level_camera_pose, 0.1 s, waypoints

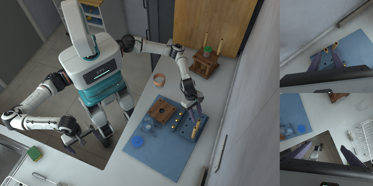R -391 1103 404, 0 100 0, -84 0 -55, 128. L 226 1245 599, 24 91 -34, -80 -1 -59, 42. Base. Camera 2198, -8 84 54, 100 10 0
R402776351500600500416500445128 L557811400524591466420499441042 B500500500

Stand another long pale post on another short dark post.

L559821396525591466421499439042
